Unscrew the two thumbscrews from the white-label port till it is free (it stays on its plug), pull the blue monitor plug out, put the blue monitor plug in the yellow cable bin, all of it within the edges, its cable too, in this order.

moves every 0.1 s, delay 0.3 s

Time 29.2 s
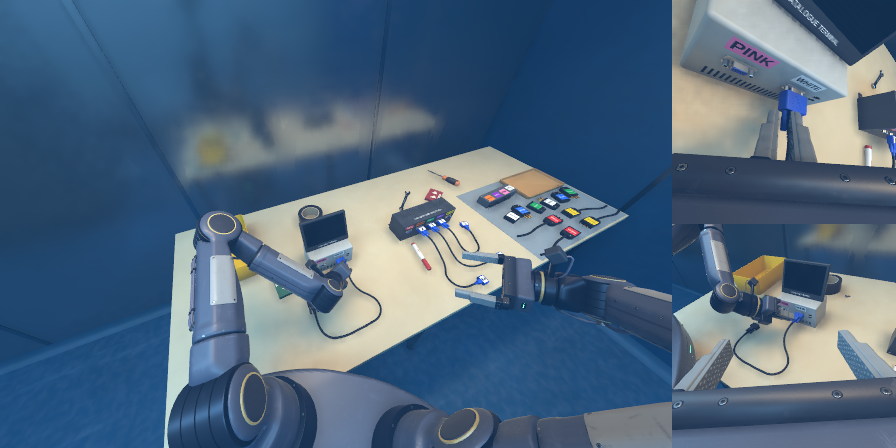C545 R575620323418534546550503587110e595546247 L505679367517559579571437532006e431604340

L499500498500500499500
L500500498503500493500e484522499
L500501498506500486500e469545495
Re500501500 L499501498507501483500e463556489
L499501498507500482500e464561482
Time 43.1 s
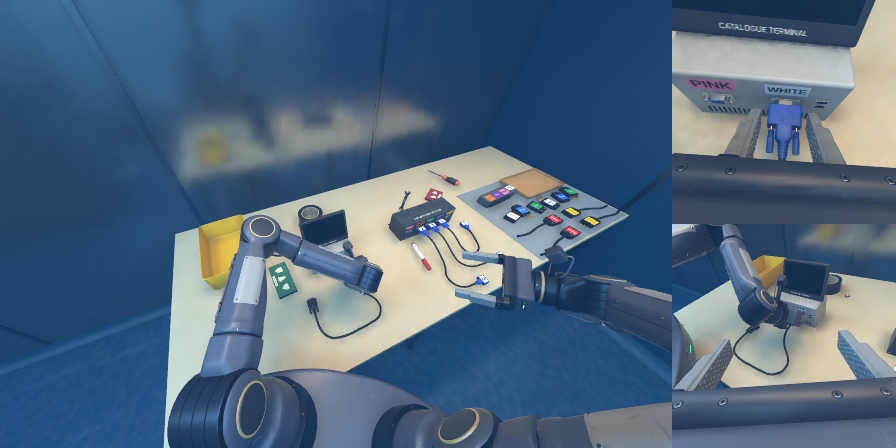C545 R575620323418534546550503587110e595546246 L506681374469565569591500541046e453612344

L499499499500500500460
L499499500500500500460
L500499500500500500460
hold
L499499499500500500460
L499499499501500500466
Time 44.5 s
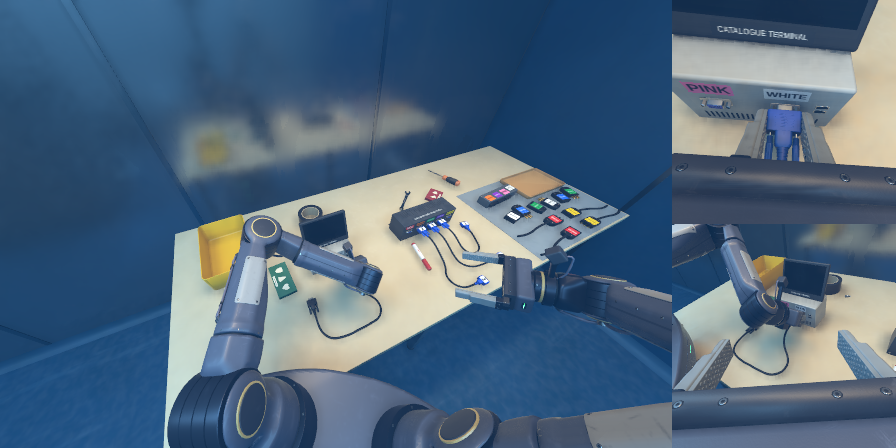C545 R575620323418534546550503587110e595546246 L506681374468563571591499541033e454612344

L504500490
L502500493
hold
hold
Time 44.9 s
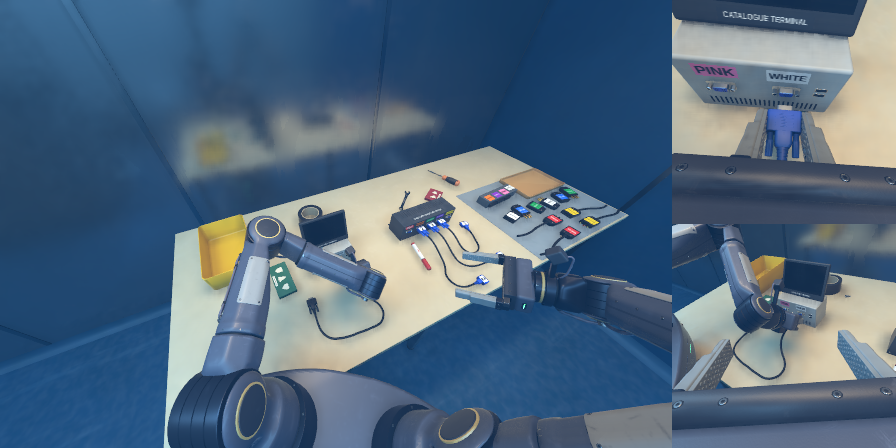C545 R575620323418534546550503587110e595546247 L508681369469564570591500541033e457613344

hold
L499496499
L498493499
L497488499e497488499
L496485498e497479498
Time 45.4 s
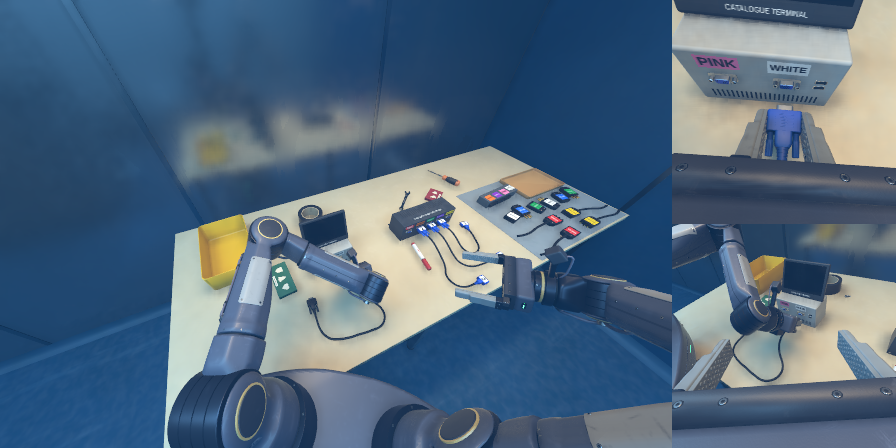C545 R575620323418534546550503587110e595546246 L509681368469564570591500541033e457613344

L495480498e496478497
L494476498e493478496
L493471498e494468493
L493466497e493465491
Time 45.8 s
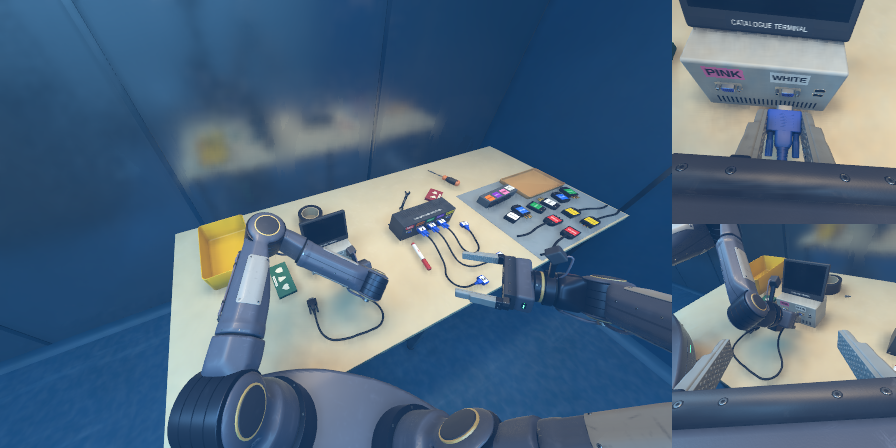C545 R575620323418534546550503587110e595546246 L508676368469564570591500541033e456606343

L491461496e488468490
L490457496e487463485
L488452496e487455479
L488449495
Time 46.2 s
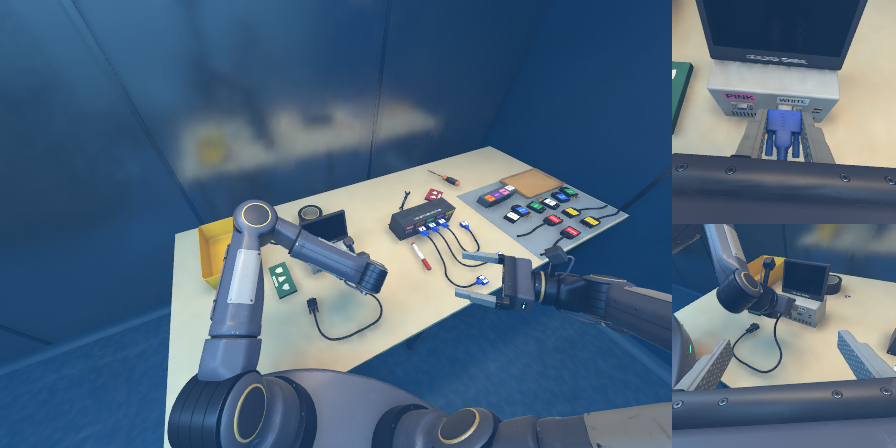C545 R575620323418534546550503587110e595546246 L505663367469564570591500541033e452592340

L487445496501499500500
L486447496501498501500
L485445495
L485446495501499501500e484465466
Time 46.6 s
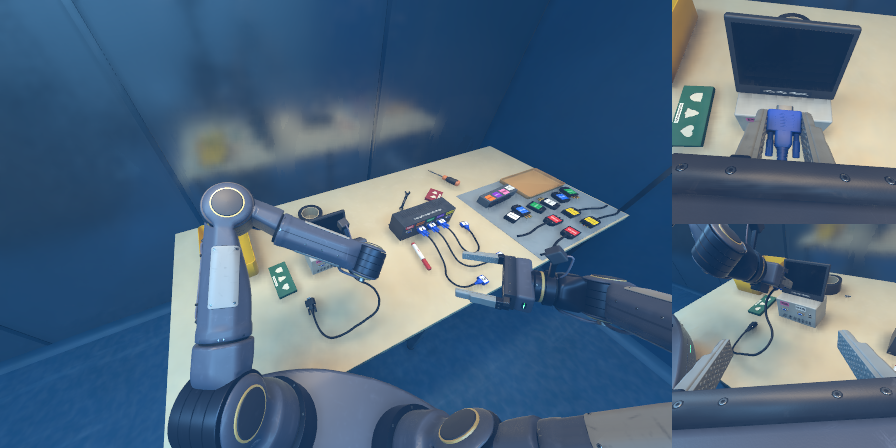C545 R575620323418534546550503587110e595546247 L500641365469564570591499541033e445574330

L485445495502498501500e485468465
L485444495e485475468
L484446495501498500500e485480471
L483445495502498501500e486482471
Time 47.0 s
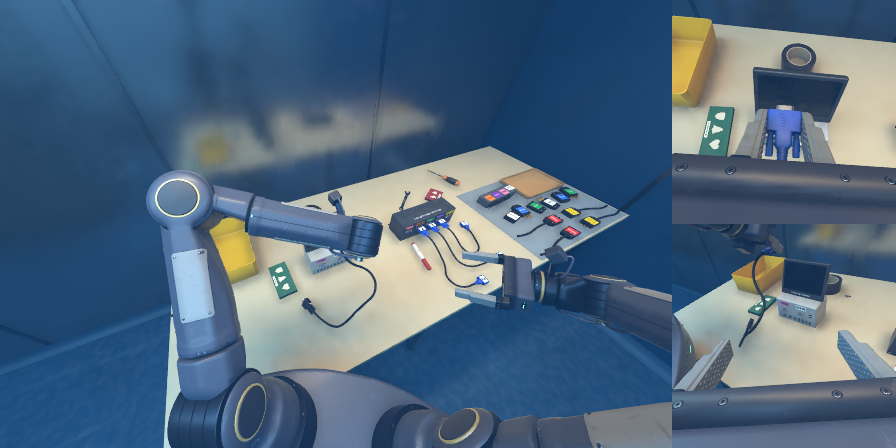C545 R575620323418534546550503587110e595546246 L494618364467562571591500542033e438559316

L483446495502498501500e489485473
L482446496502498501500e490487473
L479449498502498501500e490488474
L476453501503499501500e490490475
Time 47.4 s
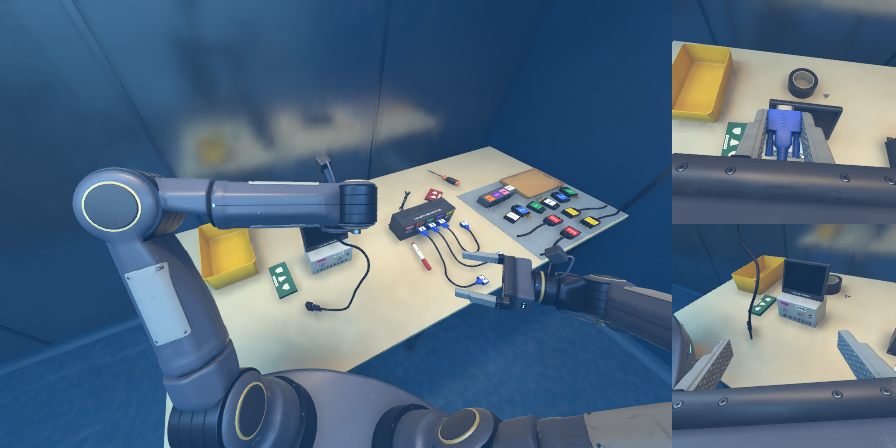C545 R575620323418534546550503587110e595546247 L488594362464560572590500545033e431551304

L473458505503499502500
L469461508503499502500
L466466512503499501500
L463469516504499501500
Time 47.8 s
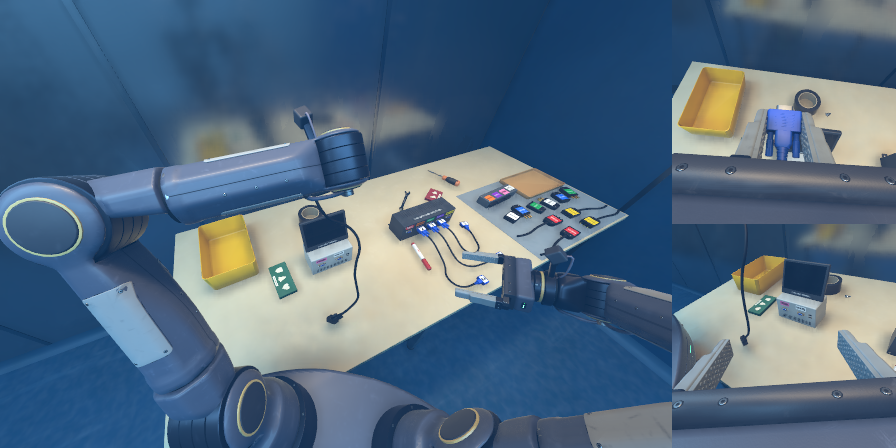C545 R575620323418534546550503587110e595546247 L479573362462557573589500546033e427547293

L459474520504499502500
L456479522504499503500
L451483527504499502500
L448487530504500502500e495500487
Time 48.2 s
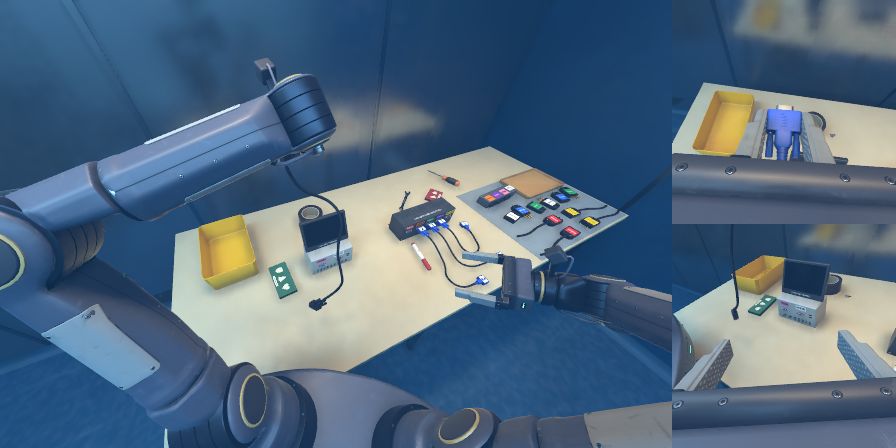C545 R575620323418534546550503587110e595546247 L464559369460553575588499548033e423545282

L446491533505500502500e493502494
L444493535505500503500
L442494536505500503500
L442495537505500503500
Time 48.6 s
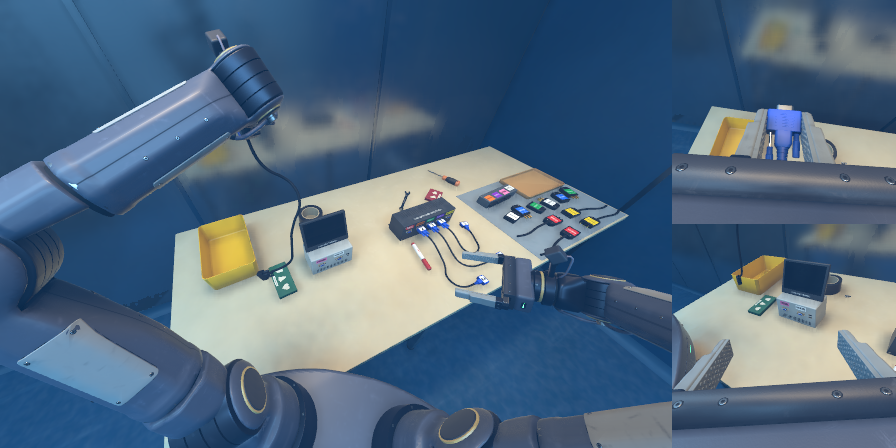C545 R576620323418534546550503587110e595546247 L443552382457547577587500548033e421544277

L444496536505500502500
L446496535505500502500
L448496533505500502500e483520526
L454497530504500502500
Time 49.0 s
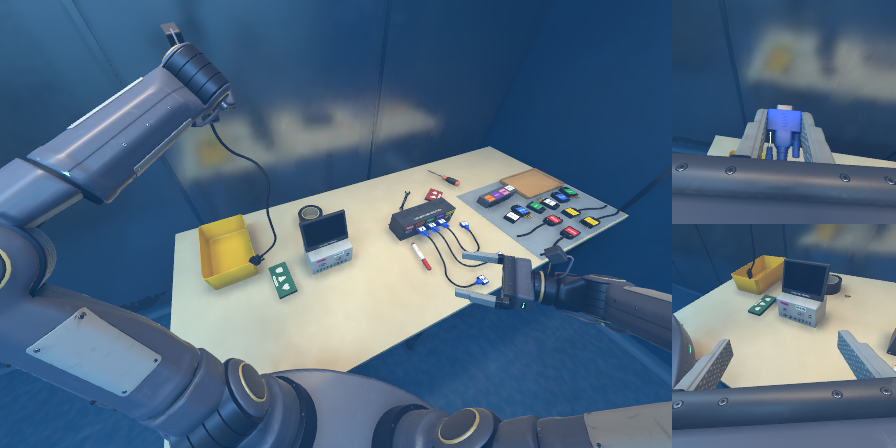C545 R576620323418534546550503587110e595546247 L418550398455540580587500549033e416548282

L459497526504500502500
L464497524504500502500
L470497520503500502500
L473498518502500501500
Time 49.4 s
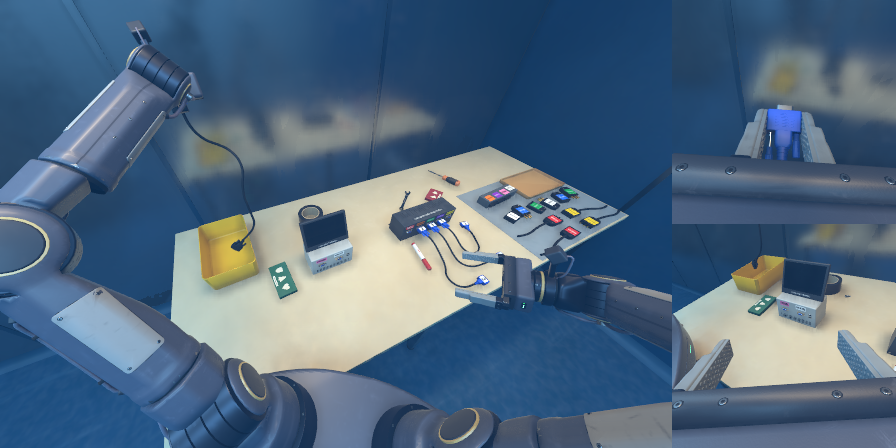C545 R576620323418534546550503587110e595546246 L396548413454534582587500549033e410557293

L479498514502500501500
L484498510502500501500
L488498506
L493498503501500500500
